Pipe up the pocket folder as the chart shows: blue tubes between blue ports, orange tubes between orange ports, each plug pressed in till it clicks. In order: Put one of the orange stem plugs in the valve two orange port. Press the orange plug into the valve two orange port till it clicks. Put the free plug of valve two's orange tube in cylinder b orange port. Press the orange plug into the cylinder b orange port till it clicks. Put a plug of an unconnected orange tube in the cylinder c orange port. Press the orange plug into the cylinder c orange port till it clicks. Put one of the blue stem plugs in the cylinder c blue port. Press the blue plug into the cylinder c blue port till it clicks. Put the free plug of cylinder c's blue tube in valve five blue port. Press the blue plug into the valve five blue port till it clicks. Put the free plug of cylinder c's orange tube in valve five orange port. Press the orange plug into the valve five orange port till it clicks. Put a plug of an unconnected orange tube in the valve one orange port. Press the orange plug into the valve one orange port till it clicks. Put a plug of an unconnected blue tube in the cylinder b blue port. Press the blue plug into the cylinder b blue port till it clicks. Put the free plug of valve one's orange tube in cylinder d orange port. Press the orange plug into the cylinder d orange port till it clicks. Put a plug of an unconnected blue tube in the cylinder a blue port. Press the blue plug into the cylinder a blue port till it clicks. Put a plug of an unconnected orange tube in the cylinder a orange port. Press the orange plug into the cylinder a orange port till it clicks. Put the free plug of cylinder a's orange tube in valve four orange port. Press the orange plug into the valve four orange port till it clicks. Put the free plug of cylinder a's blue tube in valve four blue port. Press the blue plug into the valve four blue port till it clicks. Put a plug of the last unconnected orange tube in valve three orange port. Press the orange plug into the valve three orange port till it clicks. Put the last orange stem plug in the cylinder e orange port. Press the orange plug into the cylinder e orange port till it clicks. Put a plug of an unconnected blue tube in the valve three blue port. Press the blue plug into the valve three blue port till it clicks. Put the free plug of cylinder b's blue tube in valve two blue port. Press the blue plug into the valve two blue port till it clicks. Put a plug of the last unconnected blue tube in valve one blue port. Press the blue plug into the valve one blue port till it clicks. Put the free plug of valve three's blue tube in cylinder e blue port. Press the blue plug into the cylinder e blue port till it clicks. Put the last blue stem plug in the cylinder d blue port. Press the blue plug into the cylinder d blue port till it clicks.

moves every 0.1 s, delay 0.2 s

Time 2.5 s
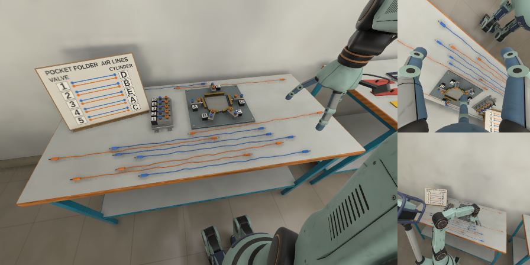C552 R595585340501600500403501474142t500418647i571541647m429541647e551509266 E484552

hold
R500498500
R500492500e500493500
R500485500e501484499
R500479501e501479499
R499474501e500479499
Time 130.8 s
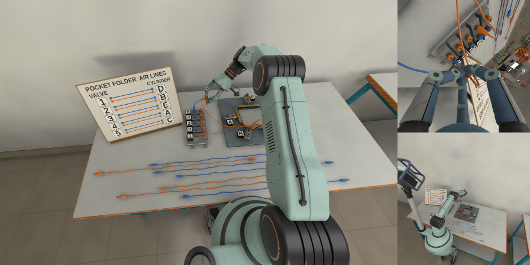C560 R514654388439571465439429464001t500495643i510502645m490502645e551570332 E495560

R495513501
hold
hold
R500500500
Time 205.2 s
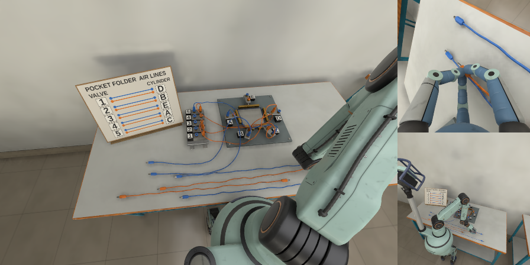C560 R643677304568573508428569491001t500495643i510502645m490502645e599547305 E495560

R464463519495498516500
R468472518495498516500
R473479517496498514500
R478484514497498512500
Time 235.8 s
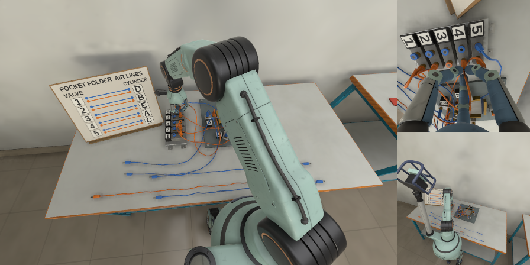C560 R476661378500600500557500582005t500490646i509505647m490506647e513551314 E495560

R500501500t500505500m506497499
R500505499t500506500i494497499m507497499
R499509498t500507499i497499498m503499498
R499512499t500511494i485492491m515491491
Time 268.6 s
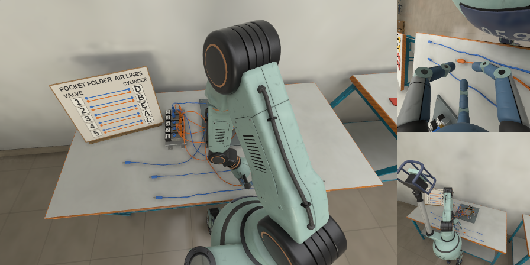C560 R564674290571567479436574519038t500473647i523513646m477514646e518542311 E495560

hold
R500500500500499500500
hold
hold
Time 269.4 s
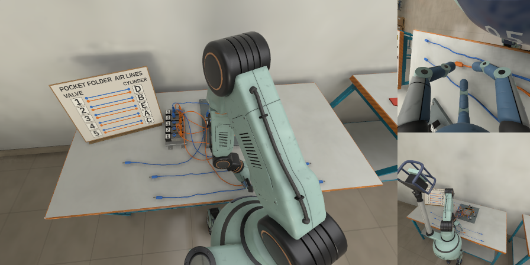C560 R568677290572567481435574517038t500473647i523513646m477514646e518549316 E495560

R512510505500498500500
hold
hold
R500500499
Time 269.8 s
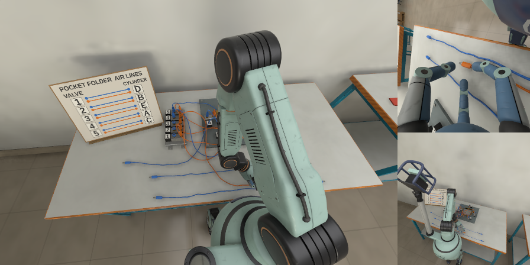C560 R574678292572567483434574514038t500473647i523513646m477514646e524550318 E495560

hold
R500500500
hold
R501501500
R506506499
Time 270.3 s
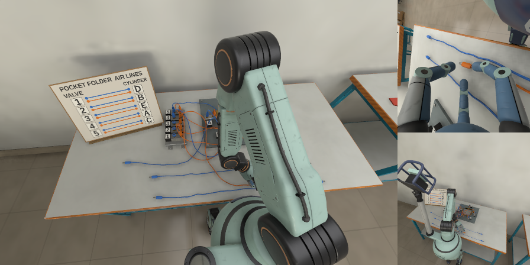C560 R574678292572567484434574515038t500473647i523513646m477514646e524550319 E495560

R511510498
R512512498
R511511498t500508500i494497500m506496500
R507508499500500499500t500513500i490494500m510494500
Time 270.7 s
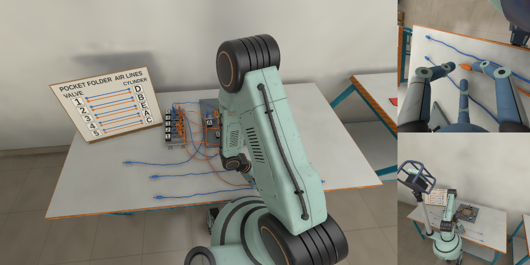C560 R576680291572567483434574514038t500473647i523513646m477514646e526553321 E495560

R503506500t500513500i490494500m510494500
R501504500t500506500i491495500m509495500
R500503499t500504499i496498500m505499500
Ri498500499m502500499
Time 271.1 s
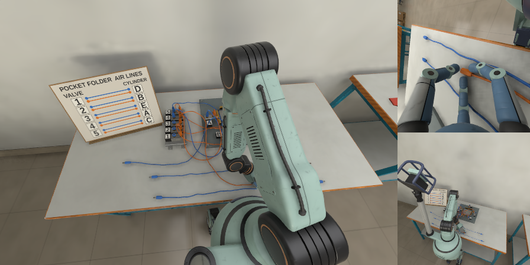C560 R579684291573567483435575514018t500484647i516508646m484508646e528558325 E495560

R501502500t500507496i492498495m509498495
Rt500512494i485494491m516494491
R500501500t500514492i481492488m520492488
Rt500508496i484494491m516494491
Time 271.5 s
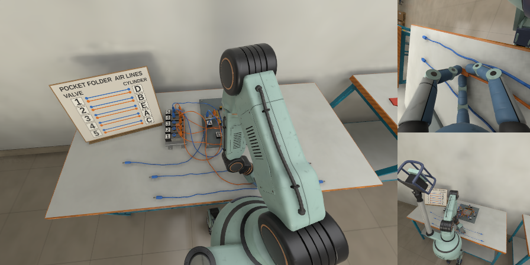C560 R580685291573567483435575515011t500489646i513505646m486504646e528559325 E495560

Rt500502499i490499496m510499495
Rt500501500i493501498m509500496
Rt500498501i497503500m505502498
Ri497503500
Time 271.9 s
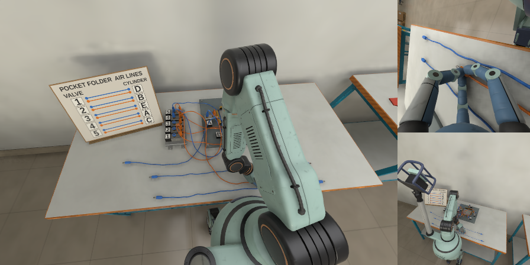C560 R579685291573567483435575515003t500494643i511502644m489502644e528559325 E495560

hold
R500500500i495503500
R500496500
R500491500i495501499m505501499
R500487500t500501500m505499498
R500486500t500502500i494498497m506498498
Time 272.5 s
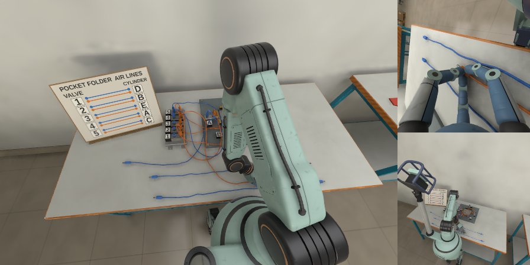C560 R579683291573567483435575514005t500492644i511505645m489504645e528558325 E495560

R500491500t500503499i493497496m508497496
Rt500503499i492497496m509497496
Rt500504498i491496495m510496495
Rt500504498i490496494m511496494
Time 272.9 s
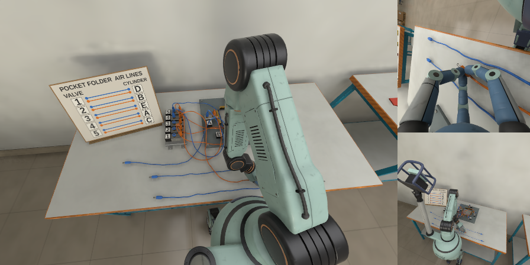C560 R579679291573567483435574514003t500494644i510504645m489504645e529553322 E495560

Rt500505498i489495494m512496494
R499498501t500502499i491497496m509497496
R497489504i492498496m508498496
R493479510500500501500t500503498i490497495m510497494
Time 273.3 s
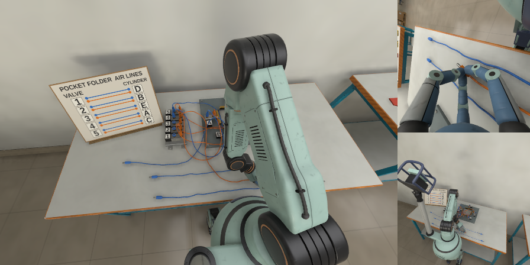C560 R579679291573567483435575514002t500495643i510504645m490503645e529553322 E495560

R485471518500500504500t500502499i492498496m508498496
R477465524501500507500t500501500i493498497m507498497
R472464528501500515500t500502499i491497496m509497496
R470465529501500522500t500504498i489496494m511496494
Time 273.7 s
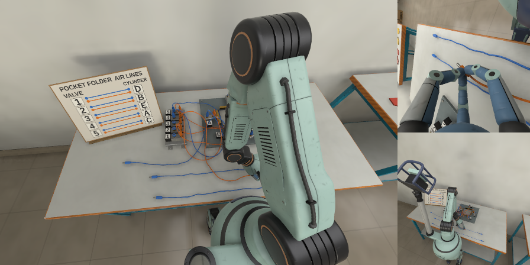C560 R574669297570570484432572515002t500495643i510504645m490503645e530541314 E495560

R470468529502500527500t500506496i487495492m513495492
R469471530503500530500t500507496i486494491m515494491
R470475530503500531500t500508495i484493490m517493489
R471479529503500531500t500509495i483492489m518493489
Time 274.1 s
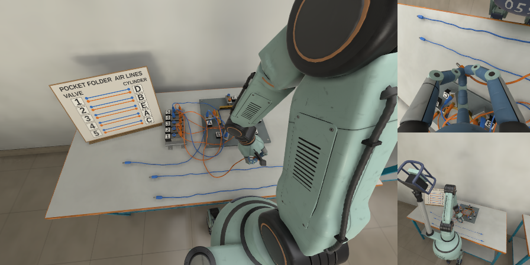C560 R561654310542590487412544517001t500495643i510503645m490503645e540518292 E495560

R471482528503500530500
R470484529503500531500t500508495
R469487531503500532500
R467489533503500532500
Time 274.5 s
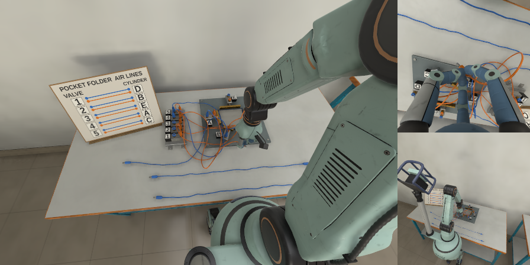C560 R546645323499600492402500518001t500496643i510503645m490503645e548511279 E495560

R467490538503500533500
R470491543503500533500
R476493548503500530500
R483496552502501525500
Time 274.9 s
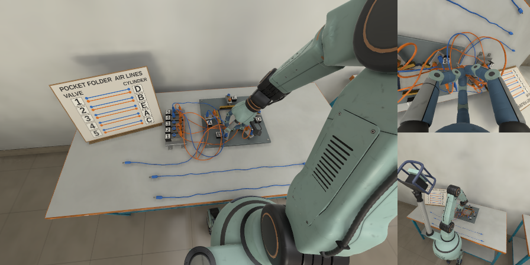C560 R531639338454588497412455516001t500496643i510503645m490503645e553514285 E495560

R491498554501503517500
R497499555501506510500
R504501556501509505500
R511503555500512502500
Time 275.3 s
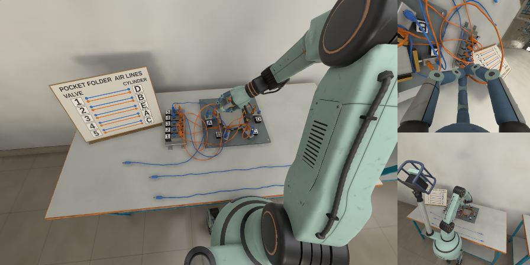C560 R525636361429570501431430515001t500496643i510503645m490503645e559525302 E495560

R519505552499515501500
R527507549500516500500
R534509543500516500500
R538512539500515500500
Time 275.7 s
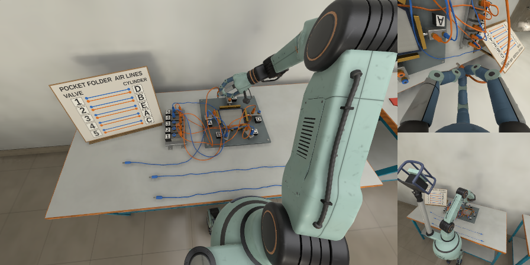C560 R531636385428568514437427527001t500496643i510503645m490503645e562535312 E495560

R540520535499513500500
R537529531499511500500
R525539520500507500500
R513547509
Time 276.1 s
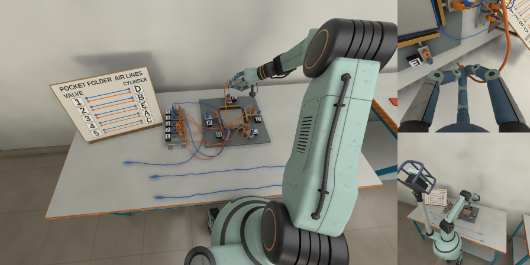C560 R547642402432568528443427539001t500496643i510503645m490503645e569544318 E495560

R505543502
R501533500
R500518499
hold
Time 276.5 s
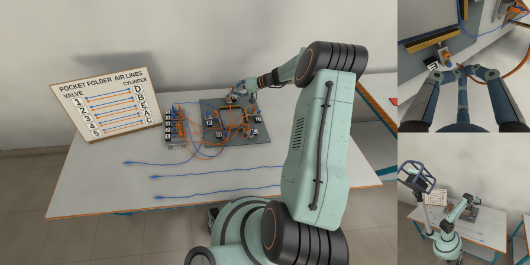C560 R553659406433568531445427541001t500496643i510503645m490503645e574558324 E495560

Rt500506497i486494492m515494491
Rt500503498i489496494m512496493
hold
Rt500504498
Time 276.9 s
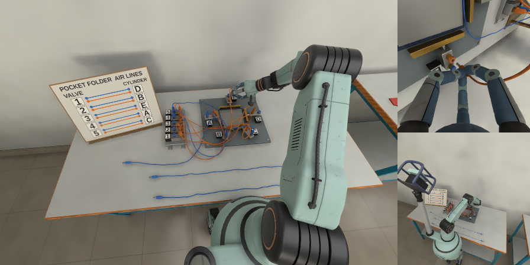C560 R552662406434568531445427541001t500496643i510503645m490503645e574560326 E495560

hold
R501500500
hold
hold
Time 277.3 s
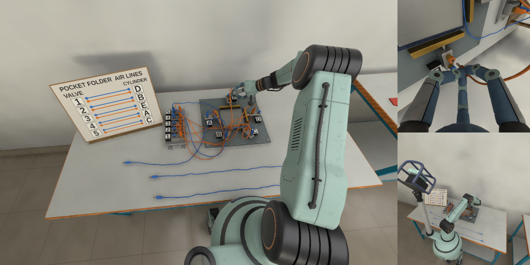C560 R552662406434568531445427541001t500495643i510503645m490503645e574560326 E495560

hold
R501504497
R502508495500500499500
R502507498
R500505502
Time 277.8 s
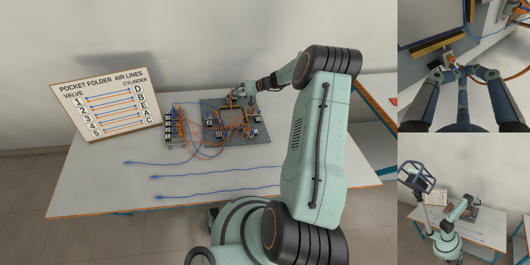C560 R553663406434568531445427541001t500496643i510503645m490503645e574561326 E495560

R498504504
R497503504
R500502501
R502501499
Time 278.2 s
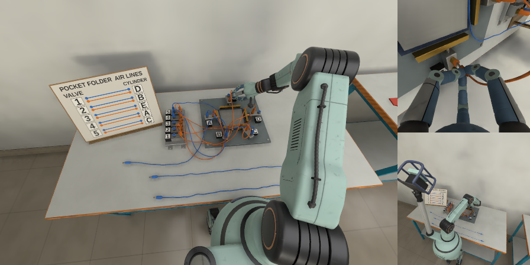C560 R553666406434568531444428541001t500496643i510503645m490503645e574562326 E495560

R501500498
R499500498
hold
R498501500
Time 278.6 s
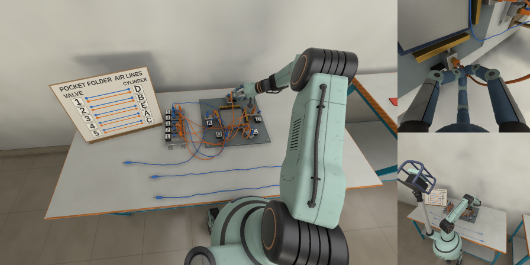C560 R553666406434568531444428541001t500496643i510503645m489503645e574563326 E495560

R499501501
R501501501
hold
hold
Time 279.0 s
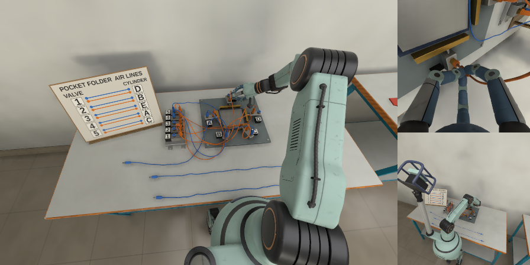C560 R552666406434569531444428541001t500496643i510503645m490503645e574563327 E495560

hold
R500502500
R500504500
R500505500
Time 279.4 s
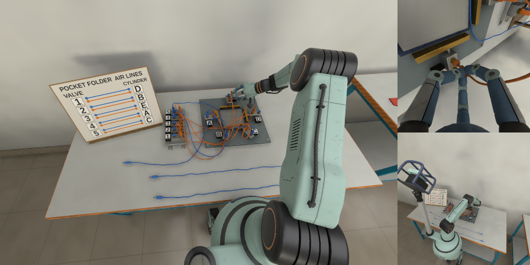C560 R553666406434568531444428541001t500496643i510503645m490503645e574563327 E495560

R500506500t500505497i487494492m514494492
Rt500507496i485493491m516493490
Rt500508495i483492489m518492489
hold
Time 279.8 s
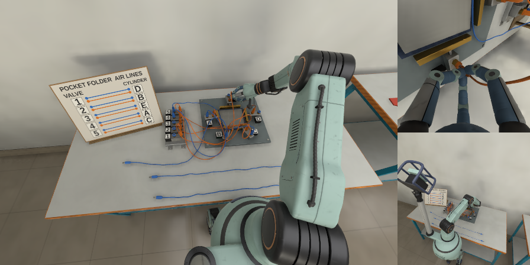C560 R553668406434568531444428541001t500496643i510504645m490504645e574564327 E495560

hold
R499503501t500513491i475488481m525487481
R499505501500500499500t500515490i474487480m527486479
R499503500499500497500t500508494i480491486m520490486
R499500500497500493500t500495501i494498496m507498496
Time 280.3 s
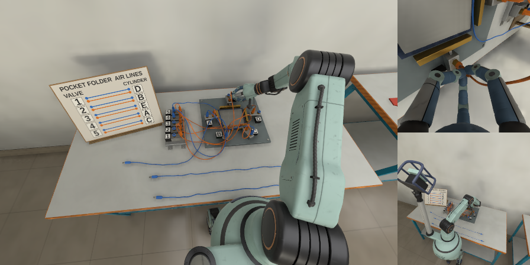C560 R553668406434568531444428541000t500498642i510504645m490504645e575564327 E495560

R497496500492500484500t500486504i504504501m496504501
R495491501488500475500t500486505i506506502m494505502
R492487503486499469500i506506503m494505502
R491486504484499465500t500497501m497504501
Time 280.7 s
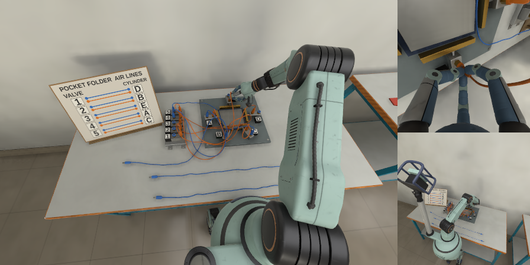C560 R552668406447581525433442546007t500490644i511505645m488505645e570561327 E495560

R492488505485500466500i500501501m499503501
R494490505488501472500t500505500i495497500m504498500
R497494503493501483500
R499498501498500493500t500505500i495497499m505496499
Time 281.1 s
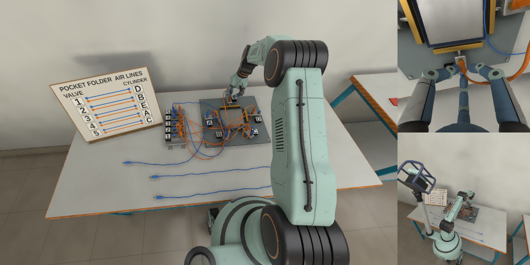C560 R551663407490599504416489553019t500484646i516509647m484510647e555558328 E495560

Rt500505500i495497500m505497500
Rt500505500i495497500m505497500
Rt500505500i495497500
Rt500505500i494497500m505497500
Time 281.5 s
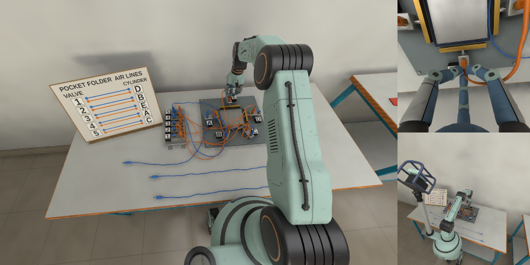C560 R550662407500600500416500554006t500490647i510506647m489506647e550561329 E495560

Rt500505500i494497499m506497499
Rt500506500i493496499m506497499
Rt500507497i491495495m509495496
Rt500517490i477487484m522487485
